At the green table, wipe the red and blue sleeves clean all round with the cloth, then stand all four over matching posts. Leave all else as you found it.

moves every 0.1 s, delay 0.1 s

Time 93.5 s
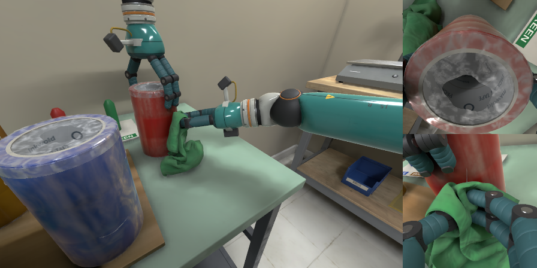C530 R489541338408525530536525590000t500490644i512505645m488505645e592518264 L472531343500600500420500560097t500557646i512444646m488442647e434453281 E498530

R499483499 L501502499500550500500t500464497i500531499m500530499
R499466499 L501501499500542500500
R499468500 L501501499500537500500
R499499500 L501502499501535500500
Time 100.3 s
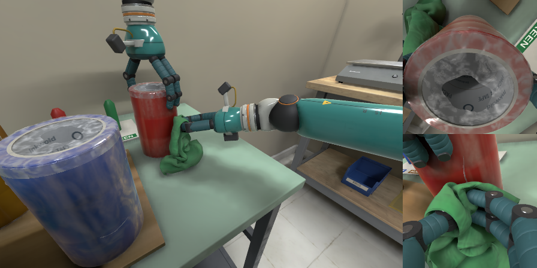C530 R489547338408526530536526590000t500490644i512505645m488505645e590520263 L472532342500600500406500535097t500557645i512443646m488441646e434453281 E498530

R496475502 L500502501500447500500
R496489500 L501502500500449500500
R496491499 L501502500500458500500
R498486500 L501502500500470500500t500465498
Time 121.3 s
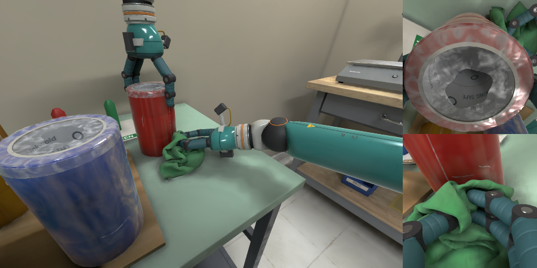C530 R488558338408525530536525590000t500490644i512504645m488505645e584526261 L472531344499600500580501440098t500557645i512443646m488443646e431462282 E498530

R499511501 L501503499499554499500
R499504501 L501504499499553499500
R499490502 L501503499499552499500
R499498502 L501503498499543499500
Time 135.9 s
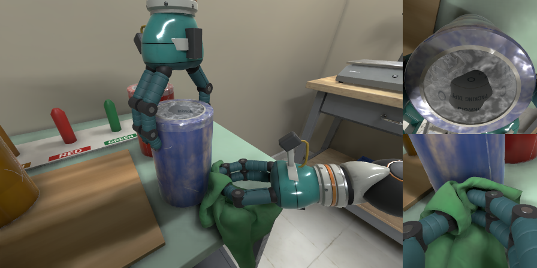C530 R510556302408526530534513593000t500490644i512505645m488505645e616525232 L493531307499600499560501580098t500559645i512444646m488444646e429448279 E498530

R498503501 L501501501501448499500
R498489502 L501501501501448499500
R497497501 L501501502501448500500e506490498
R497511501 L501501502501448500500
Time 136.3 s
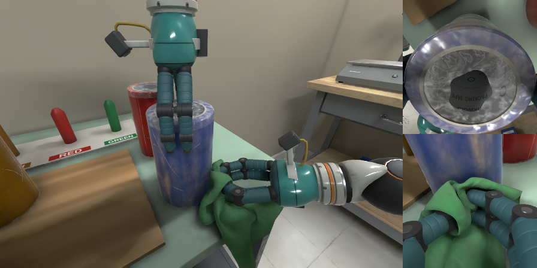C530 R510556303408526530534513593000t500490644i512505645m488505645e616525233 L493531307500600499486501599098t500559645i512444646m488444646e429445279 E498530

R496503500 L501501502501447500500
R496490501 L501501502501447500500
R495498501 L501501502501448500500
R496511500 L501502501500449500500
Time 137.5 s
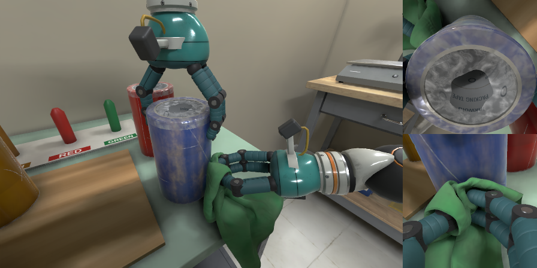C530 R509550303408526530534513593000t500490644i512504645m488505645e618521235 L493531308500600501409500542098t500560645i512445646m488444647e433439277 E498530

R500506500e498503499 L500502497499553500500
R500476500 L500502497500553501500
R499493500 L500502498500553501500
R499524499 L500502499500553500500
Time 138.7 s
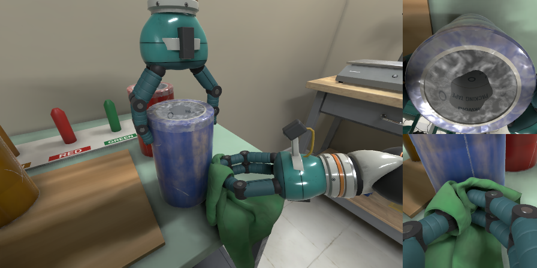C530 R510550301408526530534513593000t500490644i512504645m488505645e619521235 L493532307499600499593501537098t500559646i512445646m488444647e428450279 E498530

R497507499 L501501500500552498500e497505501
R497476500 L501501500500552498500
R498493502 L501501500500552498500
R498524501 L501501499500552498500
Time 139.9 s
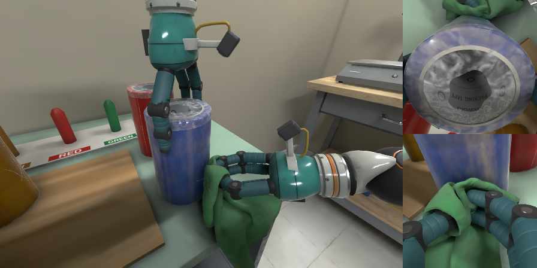C530 R508550302408526530534513593000t500490644i512504645m488505645e618521236 L493531308500600501464501407098t500558646i512444646m488443646e425457280 E498530

R498506502 L501502496499542500500
R499473502 L501502496498531500500
R499471503 L501502497498516500500
R498488501 L502502498499506500500
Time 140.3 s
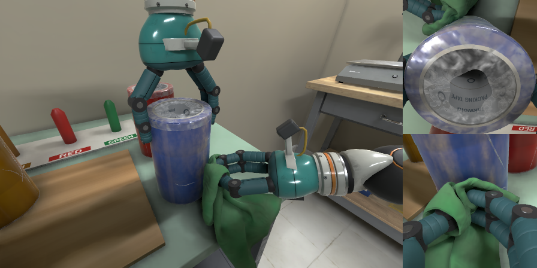C530 R508550302408526530534513593000t500490644i512504645m488505645e618521236 L493531307501600501417501445098t500559646i512444646m488443646e424458280 E498530

hold
hold
hold
hold
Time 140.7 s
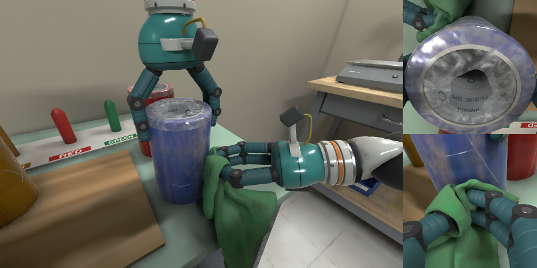C530 R508547302408526530534513593000t500490644i512504645m488505645e619519237 L493531307500600501414501449098t500559646i512445647m488444646e424459280 E498530

R499478501e509479513 L502502498499492500500
R499459501 L502502498499483500500
R499465501 L503502498500475500500e503497500
R498480500 L503502499500470500500
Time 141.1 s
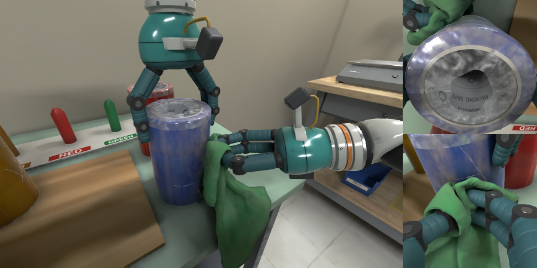C530 R509538302408526530534513593000t500490644i512504645m488505645e623510242 L493531307500600500420500440098t500559646i512445647m488444646e424458280 E498530

R497479499 L502501499499467500500
R496475499 L501501499499466500500
R496494500 L501501499499466501500
R497514499 L502501499499466501500
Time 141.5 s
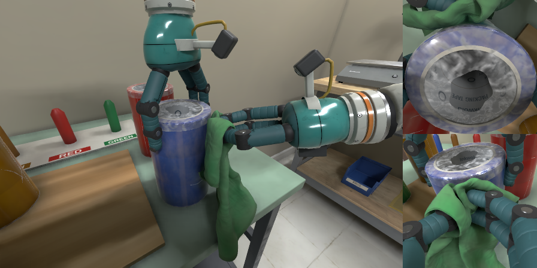C530 R509529302408526530534513593000t500490644i512504645m488505645e626500246 L493532307501600501455501411098t500559646i512445647m488444646e424457280 E498530

R498504498 L503501498499466500500e504496501
R498484499 L502501498499466500500
R497495500 L501501499498466500500
R497519499 L501501499498464500500
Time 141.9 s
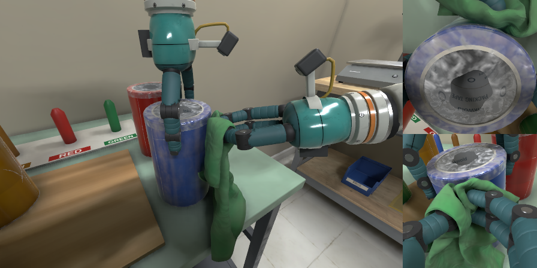C530 R509529302408526530534513593000t500490644i512504645m488505645e626500246 L493531307501600501503501400098t500559646i512445647m488444646e425456280 E498530

R498533498 L502501498498458500500
R499537499 L502501497498451500500
R499543499 L502501498498448500500e505495500
R500543499 L502501498498447500500
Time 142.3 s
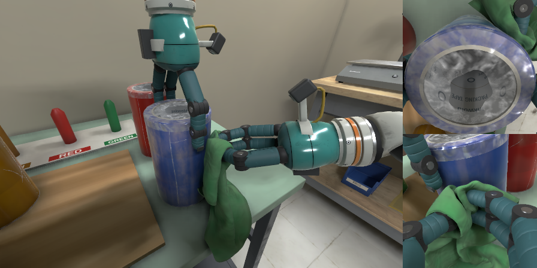C530 R509540301408526530534513593000t500490644i512504645m488505645e622512240 L493532307500600501559501419098t500559646i512445647m488444646e425455280 E498530

R500509500 L502501499499447499500
R500473500 L502501499499446499500
R500467501e514469517 L501501499499446499500
R500479501 L501501499499448499500e503494500
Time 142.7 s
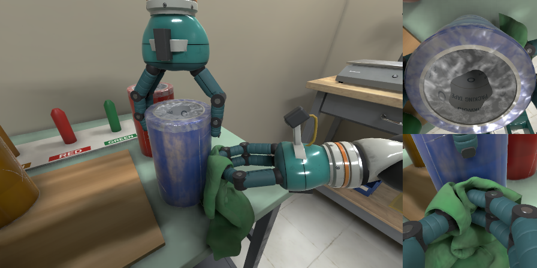C530 R509544301408526530534513593000t500490644i512504645m488505645e621517237 L493532307499600501599501484098t500559646i512445647m488444646e427452280 E498530

R500470501 L502501499499455499500
R500459501 L502501499499462499500
R500481501 L501501499500465498500
R499507501 L501501499500465499500
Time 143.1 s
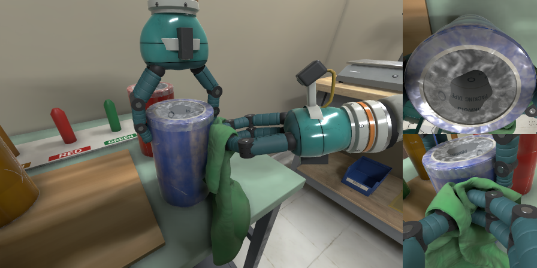C530 R510531301408526530534513593000t500490644i512504645m488505645e626503243 L493531307499600500588501548098t500559646i512445647m488444646e428450279 E498530

R500501500 L502501499500466499500
R500483501 L502501500500466499500
R499495502 L501501500500465499500e502494499
R499516501 L501501500501465499500
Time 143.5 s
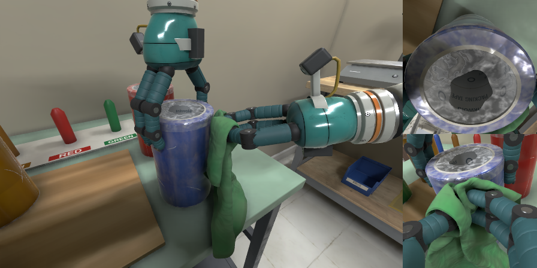C530 R510529302408526530534513593000t500490644i512504645m488505645e626502244 L493532307499600500555501584098t500559646i512445647m488444646e428449279 E498530

R500505500 L502501500501466499500
R500484501 L502501500500466499500
R499495503 L502501500500465499500
R498520502 L501501500501464500500
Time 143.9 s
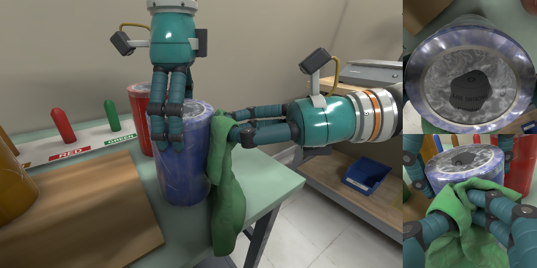C530 R510529302408526530534513593000t500490644i512504645m488505645e626502244 L493531307500600499508501600098t500559646i512445647m488444646e429446279 E498530

R498534500 L502501500501458500500
R498537501 L502501500501451500500e506491498
R498544501 L502501501501447500500
R497543501 L502501502501447500500
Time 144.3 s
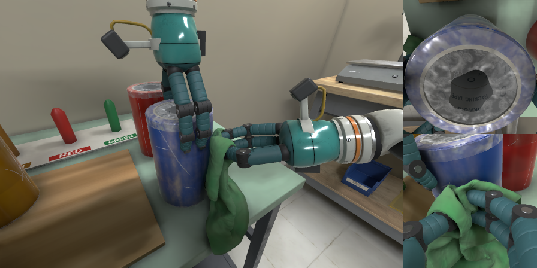C530 R510540303408526530534513593000t500490644i512504645m488505645e622514239 L493532307500600499450500587098t500559646i512445647m488444646e430444278 E498530

R496511500e496505501 L502501502501446500500
R496477500e510477516 L502501502501448500500
R496494500 L501501502501457500500
R496523500 L502501501500470500500
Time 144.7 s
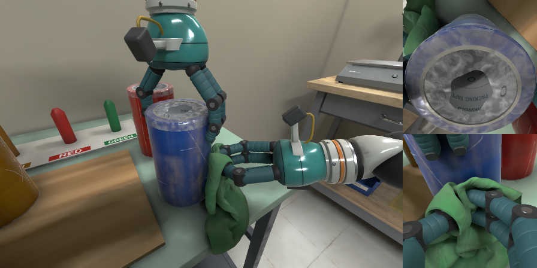C530 R510545303408526530534513593000t500490644i512504645m488505645e620517238 L493532307500600499404500528098t500559646i512445647m488444646e432440277 E498530

R497505499 L502501500500490500500
R498474500 L502501501501510500500
R499487502 L502501501501531500500
R499513501 L501501499500546500500e498507502
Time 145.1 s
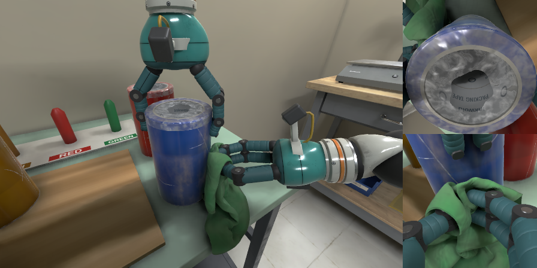C530 R509545303408526530534513593000t500490644i512504645m488505645e620517238 L493532307501600500401501512098t500560645i512445647m488444646e433439277 E498530

R499501500 L501501497500552501500
R499472500 L501501497500553501500
R500464500 L500501498500554500500
R499468500 L500501499500553500500
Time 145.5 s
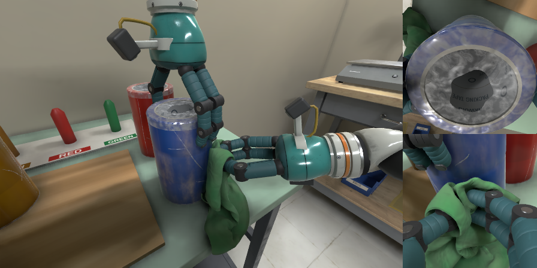C530 R510542303408526530534513593000t500490644i512504645m488505645e621515239 L493531307500600500434500575098t500560645i512445647m488444646e431443278 E498530

R499469500 L500501499501546500500
R499471499e508471512 L500501499501538500500
R499494499 L501501500501535500500
R499515500 L501501501501535500500
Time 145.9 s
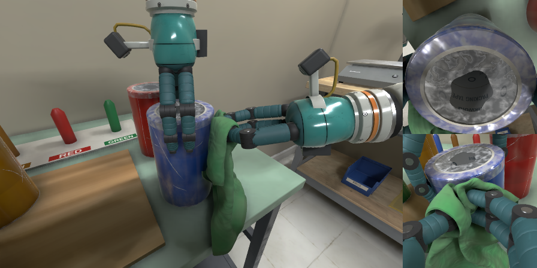C530 R510529302408526530534513593000t500490644i512504645m488505645e626502244 L493532307500600499498501600098t500560645i512445647m488444646e429447279 E498530

R499505500 L501501500501535500500e499503501
R499485500 L500501500501534500500
R499495500 L500501500501535499500
R498515499 L500501500501535499500
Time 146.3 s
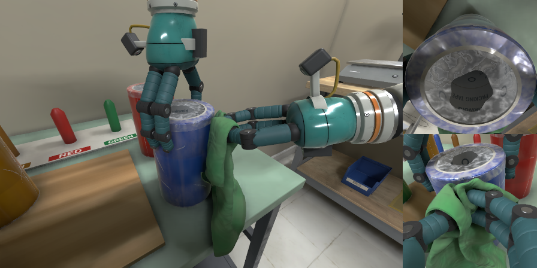C530 R510529302408526530534513593000t500490644i512504645m488505645e626502244 L493532307500600499547501588098t500560646i512445647m488444646e428448279 E498530

R499506500 L501501500501534499500
R499490500 L501501500501536499500
R498507501 L501501500501543499500e498503500
R497534500 L501501500501550499500
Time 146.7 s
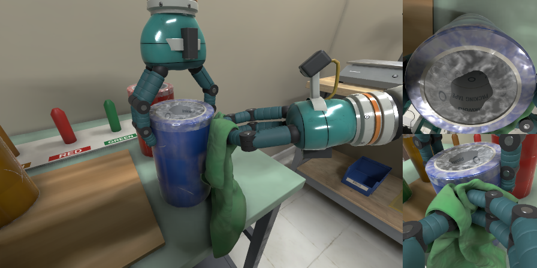C530 R510530301408526530534513593000t500490644i512504645m488505645e626503243 L493532307499600499585501553098t500559646i512445647m488444646e427451279 E498530

R498531499 L502501500500553498500
R498512500 L502501500500554498500t500463497i500530498m500531499
R497502502 L501501500500555499500e498505500
R497499502 L501501500500554499500
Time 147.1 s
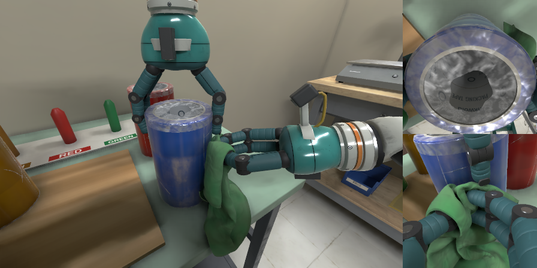C530 R509539301408526530534513593000t500490644i512504645m488505645e623512239 L493532307499600500598501479098t500559646i512444647m488444646e427453280 E498530

R498492502 L502501499499554498500
R498486502 L502501498499553498500
R498486502 L501501498499546499500e498504501
R499488502 L502501498499539499500
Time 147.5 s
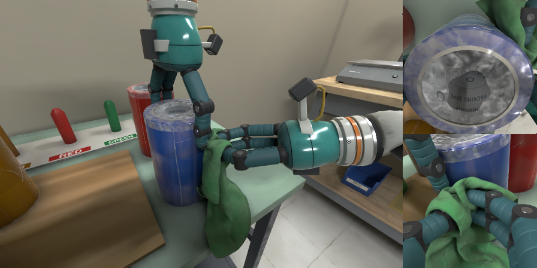C530 R508537301408526530534513593000t500490644i512504645m488505645e623509242 L493532307499600501553501415097t500557645i512443646m488442646e426455280 E498530

R499481502 L502501498499536499500
R499475502 L502501498499535499500
R499494502 L502501498498535499500
R499514502 L502501498498535499500e502502500
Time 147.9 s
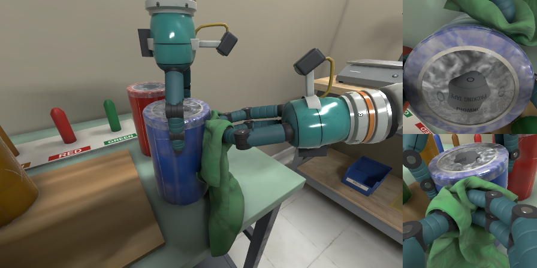C530 R508529301408526530534513593000t500490644i512504645m488505645e626501245 L493531307500600501500501400098t500557645i512443646m488442646e425456280 E498530

R499504502e498502501 L503501498499534500500
R499485502 L503501497499535500500
R499496503 L503501497498535500500
R499517502 L502501497498534500500
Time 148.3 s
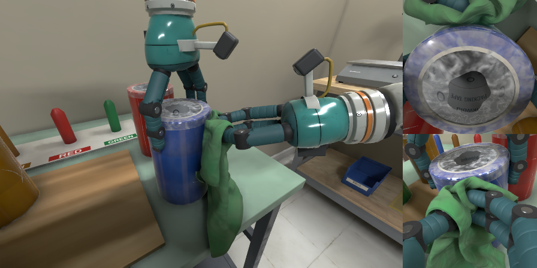C530 R508529302408526530534513593000t500490644i512504645m488505645e625501246 L493532308500600502451501413097t500557645i512443646m488442646e425457280 E498530

R500521502 L503501496499532500500
R499513502 L503501496499528500500
L502501497498517500500
L502501497498507500500
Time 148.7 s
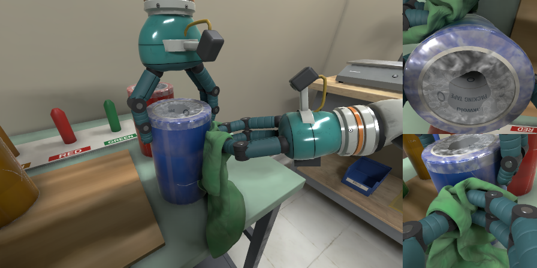C530 R509535302408526530534513593000t500490644i512504645m488505645e623508243 L493532308501600501417501444098t500558645i512443646m488443646e424459280 E498530

L503501497499502501500
hold
hold
L503501497499499500500
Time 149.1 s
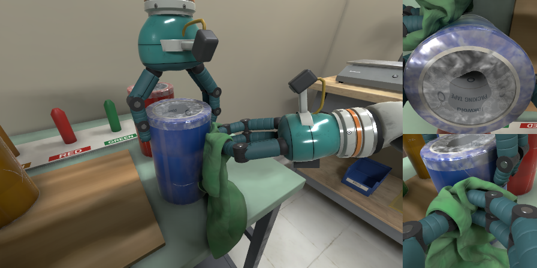C530 R509536302408526530534513593000t500490644i512504645m488505645e623509242 L493532308500600501414501448098t500558645i512444646m488443646e424459280 E498530

L503501497499493500500
L503501497499485500500
R498497501 L503501498499476500500
R497493500 L503501500499470500500e504496501
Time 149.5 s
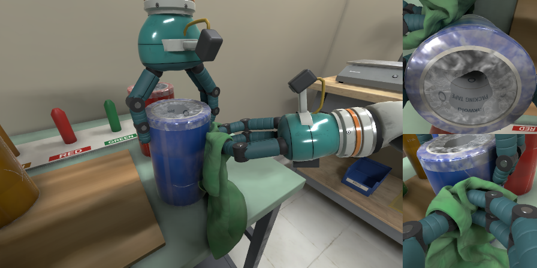C530 R509535303408526530534513593000t500490644i512504645m488505645e623508243 L493532307500600501420501439098t500559645i512445646m488444646e424459280 E498530

R496481500 L502501500499467501500
R496475499 L502501500499466501500
R496493499 L502501499499466500500
R497514498 L502501498499466500500
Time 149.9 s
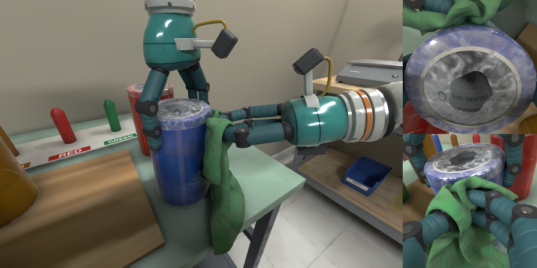C530 R509529302408526530534513593000t500490644i512504645m488505645e625501246 L493531307500600501456501410098t500559645i512445646m488444646e424457280 E498530

R497504498i500481490 L503501498498466500500
R497485499 L503500498498466500500
R497496499 L502500498498466500500
R498519499 L502501498498465500500
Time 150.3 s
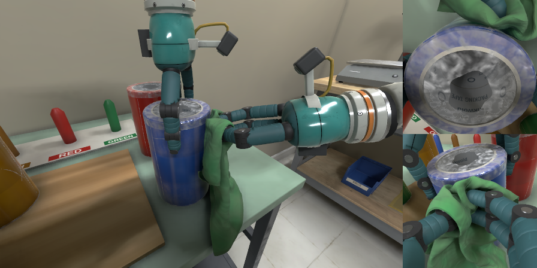C530 R508529302408526530534513593000t500490644i512504645m488505645e625501246 L493531307500600502503502400097t500559645i512444646m488444646e424456280 E498530

R498529497 L503501498498458500500e505496500
R499529498 L503500497498451499500
R499535499 L502500498499447499500
R499537498 L502500498498447499500
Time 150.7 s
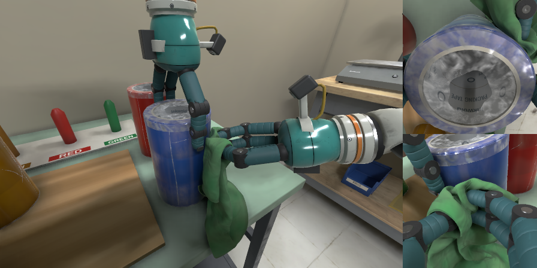C530 R509539301408526530534513593000t500490644i512504645m488505645e623511240 L493532307500600501560501420097t500558645i512444646m488443646e426455280 E498530

R500509499 L502500498498447499500
R501477500e511476513 L502500499499447499500e503494500
R501476501e511474514 L502500499499447498500
R501487500e505487506 L502500499499448498500
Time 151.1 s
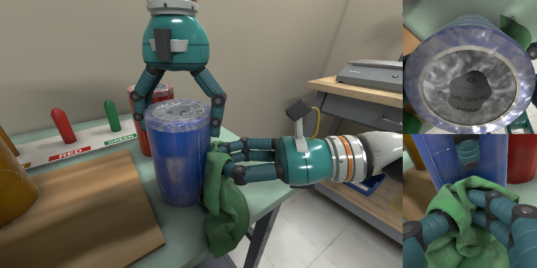C530 R509542301408526530534513593000t500490644i512504645m488505645e622514238 L493532307499600501599501484097t500558645i512444646m488443646e427452280 E498530

R501475500 L502500499500455499500
R501461501 L502500499500462499500
R501482501 L501500500500465498500
R500509500 L501500500500466498500
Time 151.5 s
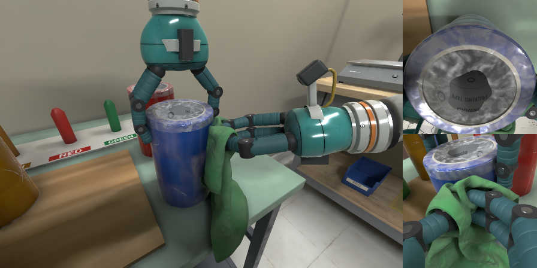C530 R510531301408526530534513593000t500490644i512504645m488505645e626503243 L493532307498600500588501548097t500558645i512444646m488443646e428450279 E498530

R500502500 L502500500500466499500
R501483501 L502500500501465499500
R500495502 L501500500501466499500
R499516502 L501500500501466499500e502493499
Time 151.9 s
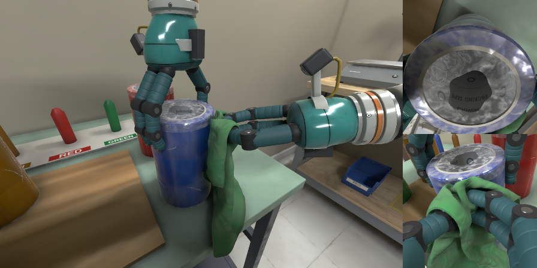C530 R510529301408526530534513593000t500490644i512504645m488505645e626502243 L493532307499600499554501584097t500558645i512444646m488443646e428449279 E498530

R500505501 L502500501501466499500
R500485501 L502500501501465499500
R500496502 L501500501501465500500
R499520502 L501500501501465500500
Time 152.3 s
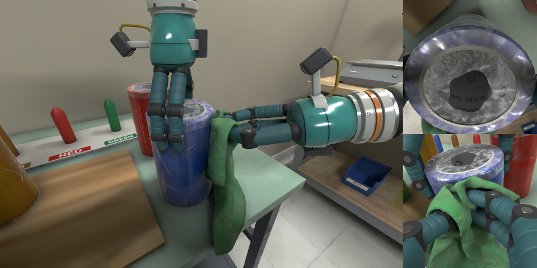C530 R510529302408526530534513593000t500490644i512504645m488505645e626502243 L493532307500600499508501600098t500558645i512444646m488443646e429447279 E498530

R499529501 L502500501501458500500
R498529502 L502500501501451500500
R498535502 L501500501501448500500e507489498
R497537501 L501500501501447500500
